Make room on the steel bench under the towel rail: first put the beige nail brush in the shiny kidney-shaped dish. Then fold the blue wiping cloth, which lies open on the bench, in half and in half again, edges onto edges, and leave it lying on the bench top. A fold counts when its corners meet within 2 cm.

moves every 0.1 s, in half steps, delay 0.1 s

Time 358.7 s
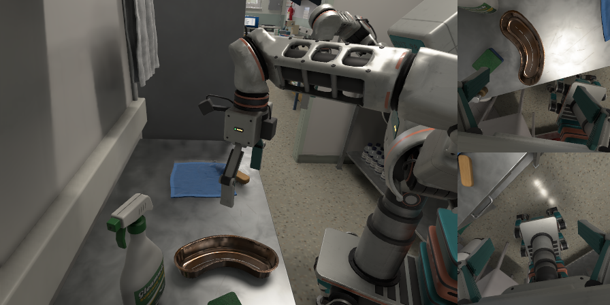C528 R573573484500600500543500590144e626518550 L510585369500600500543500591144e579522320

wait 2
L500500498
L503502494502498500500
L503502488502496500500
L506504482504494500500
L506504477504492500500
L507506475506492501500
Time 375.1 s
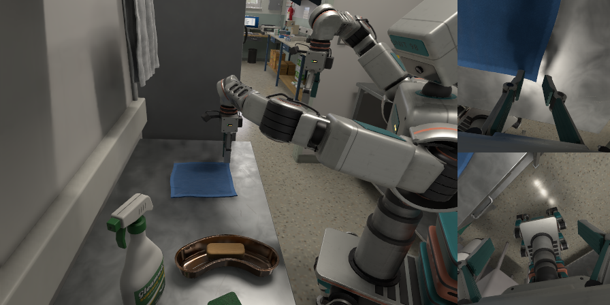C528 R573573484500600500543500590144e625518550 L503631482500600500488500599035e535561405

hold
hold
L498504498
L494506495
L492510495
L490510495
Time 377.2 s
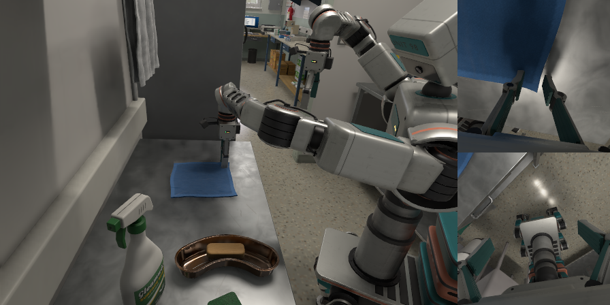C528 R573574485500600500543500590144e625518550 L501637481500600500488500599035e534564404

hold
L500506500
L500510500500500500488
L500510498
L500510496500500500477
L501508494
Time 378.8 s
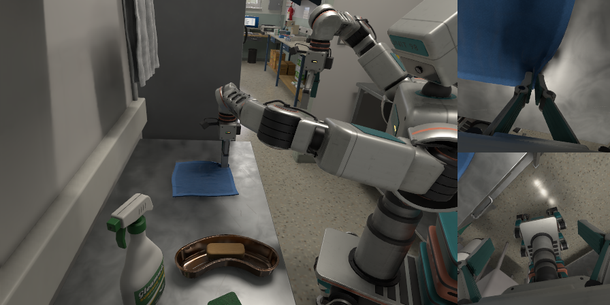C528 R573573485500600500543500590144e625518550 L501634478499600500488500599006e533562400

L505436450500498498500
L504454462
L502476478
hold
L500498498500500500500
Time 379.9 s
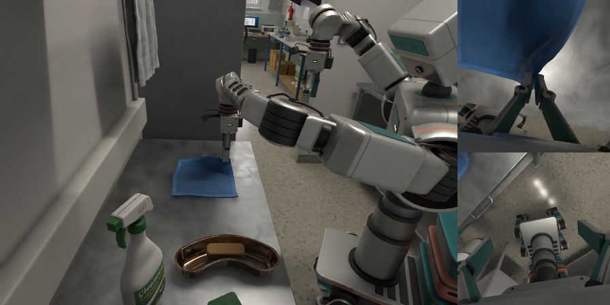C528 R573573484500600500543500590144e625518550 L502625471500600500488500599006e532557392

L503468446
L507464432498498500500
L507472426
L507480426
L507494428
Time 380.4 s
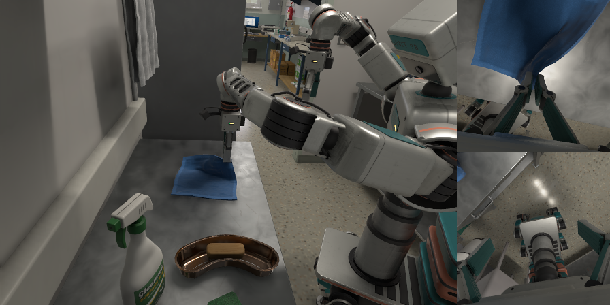C528 R573573484500600500543500590144e625518550 L503619458499600500487500599006e533553379

L507504432
L504512442500498498500
L502514456
L503510472
L501506486
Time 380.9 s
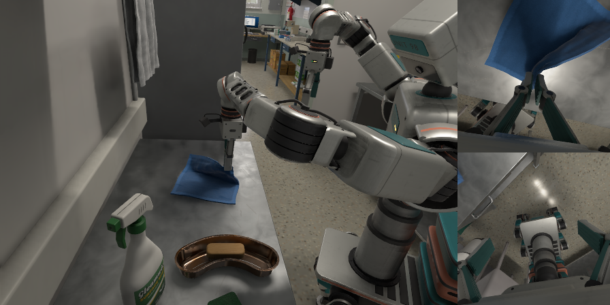C528 R573573484500600500543500590144e625518550 L504620447500600500486500599006e533553369

hold
hold
hold
hold
hold
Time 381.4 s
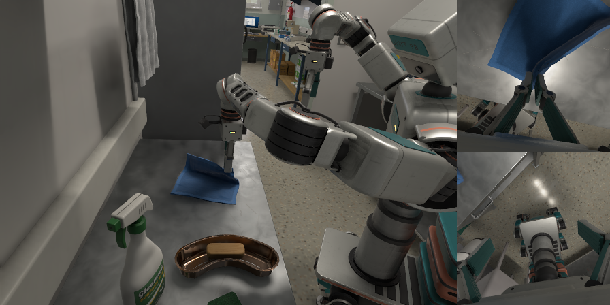C528 R573573484500600500543500590144e625518550 L504621446500600500486500599006e533554367

hold
hold
hold
hold
hold
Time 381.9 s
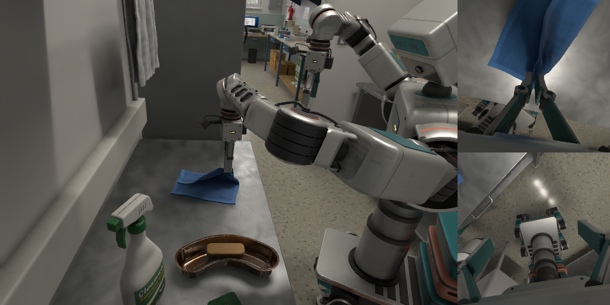C528 R573573484500600500543500590144e625518550 L504621446500600500486500599006e533554367

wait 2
L502504484500510500500
L501508466500520500500
L503512448500528500500
L502512440500532500500
L502518440500530500500
L502524442498526500500
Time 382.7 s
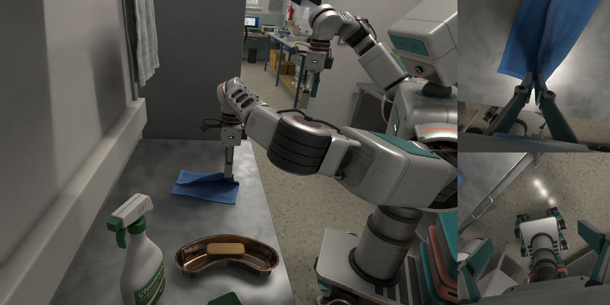C528 R573573484500600500543500590144e625518550 L504623438500600500502500600006e534557358

L503536450498518500500
L502544458
L503546468500506500500
L502542476
L501528486
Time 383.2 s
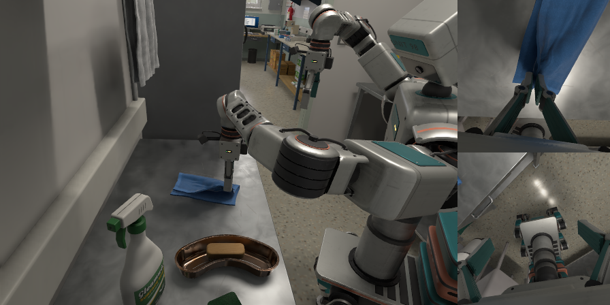C528 R573573484500600500543500590144e625518550 L505630429500600500512500599006e535561351

hold
hold
hold
L500498500500498500524
L500494500500498500540
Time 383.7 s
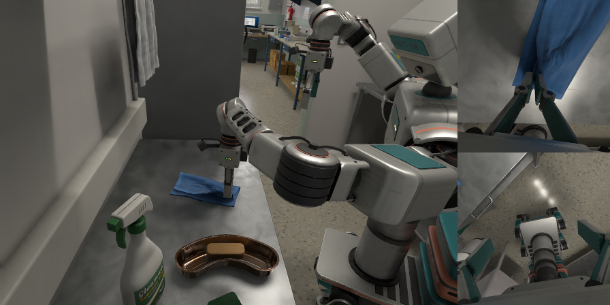C528 R573573484500600500543500590144e625518550 L505633427500600500512500599006e536563349

L500476496500500500540
L498456496500502500540
L487442511500510500521
L473442533500522500512
L458460556500534498500
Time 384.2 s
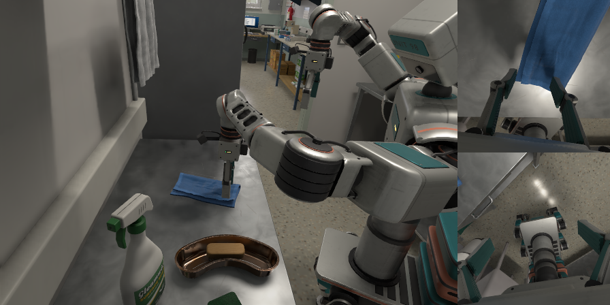C528 R573573484500600500543500590144e625518550 L503625429500600500517500599070e536560351

L451478570500542498506
L446494575500546500500
L444498577500548502507
L442498579500550502500
L442498577500550502506
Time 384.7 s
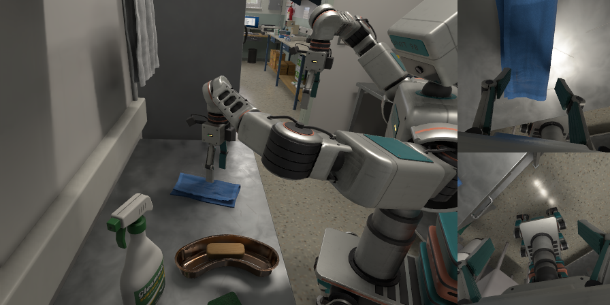C528 R573573484500600500543500590144e625518550 L493622442501600500544500590083e532561365

L444500575502548502500
L449504569502544502500
L461514554502532502500
L474524536500520502500
L486522517500510502500
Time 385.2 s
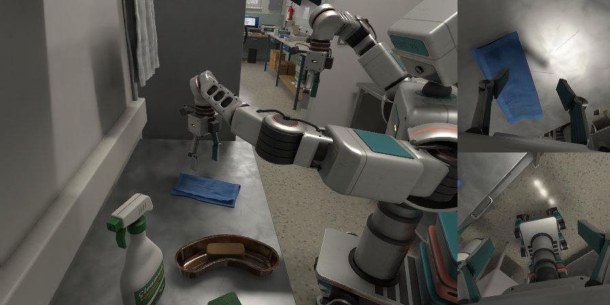C528 R573573485500600500543500590144e625518550 L483623456501600500569499572089e530565386

hold
hold
hold
hold
hold
L495502487500492500493
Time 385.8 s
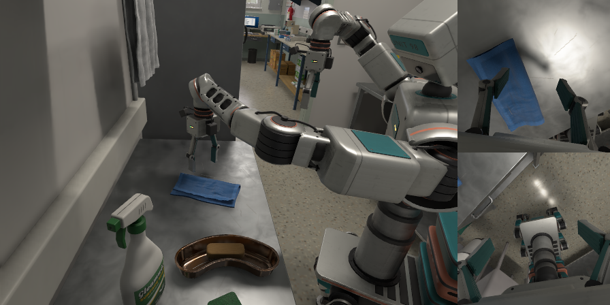C528 R573573484500600500543500590144e625518550 L482625457500600500571500570089e530567389

L491500471500484500478
L485500450500474500500
L478500434500466500462
L475500423500458500500
L474500419500456500482
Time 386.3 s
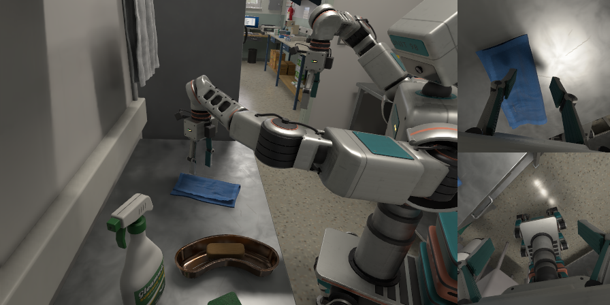C528 R573573484500600500543500590144e625518550 L479625449500600500560500580051e530566381

L474500417502454502500
L474504419500456502489
L479518430500462500500
L483534448500472500500
L491544471500484500500
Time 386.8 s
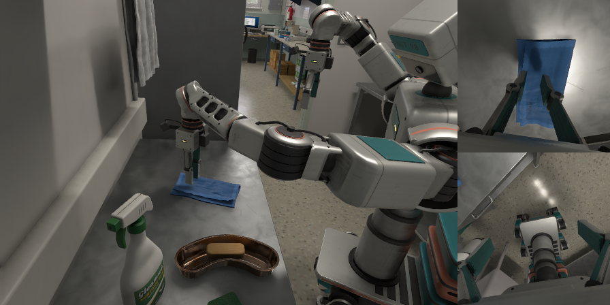C528 R573573484500600500543500590144e625518550 L474627433499600500533500594027e530566369

L495546485500492500500
L498540496
L500534500500500500492
L500524502500500500500
L502512504500500500483
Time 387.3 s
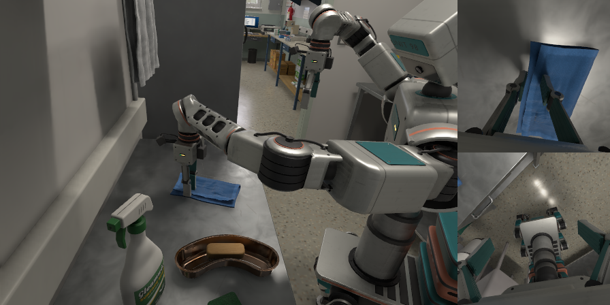C528 R573573484500600500543500590144e625518550 L473635431500600500528500596027e530570368

L502504504
L502502504500500500493
L501502506500500500494
L501502506500500500495
L502502504500500500495
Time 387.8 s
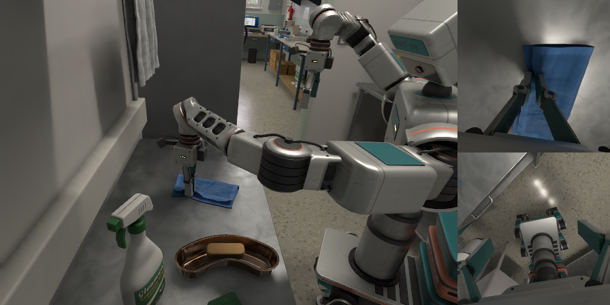C528 R573573484500600500543500590144e625518550 L474636432500600500528500596008e530571369

hold
L500498500
L500492500
L500480502
L498470504
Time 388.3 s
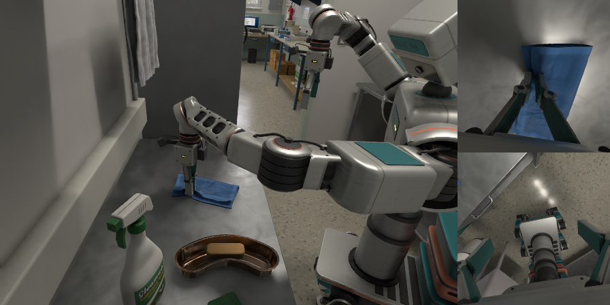C528 R573573484500600500543500590144e625518550 L474635432500600500528500596008e530570369

L498460504
L496460500
L497478494
L495498489
L497518490
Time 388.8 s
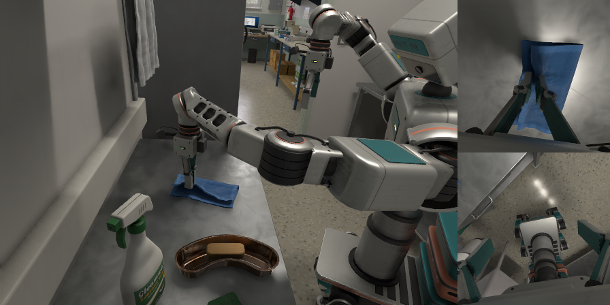C528 R573573484500600500543500590144e625518550 L473629432500600500528500596008e530567369

L497526494
hold
L500512500
hold
hold
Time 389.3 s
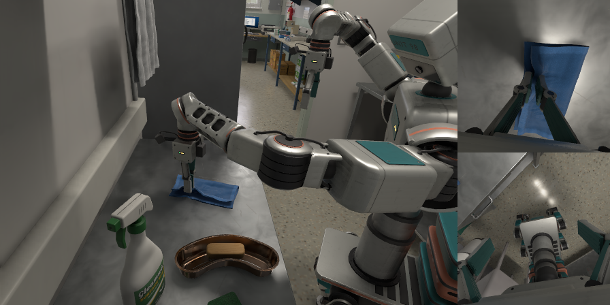C528 R573573484500600500543500590144e625518550 L473633431500600500528500596008e530569368

hold
L502486504
L503470510498500500500
L505454515
L504450517
L503448512
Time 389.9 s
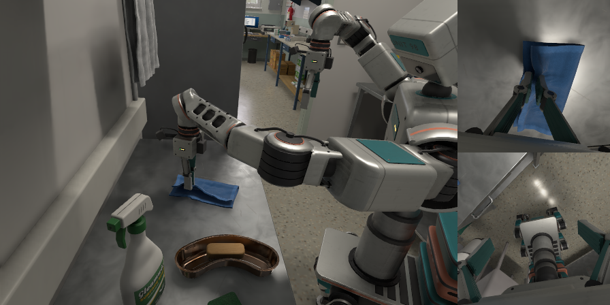C528 R573573484500600500543500590144e625518550 L473629432500600500528500596008e530567370

L501450506
L499462494
L497478486
hold
L497498490
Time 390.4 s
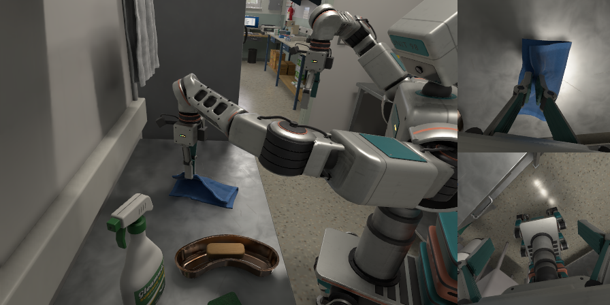C528 R573573484500600500543500590144e625518550 L474620433500600500528501596008e531563371

hold
hold
L500500500
hold
hold
L500514498
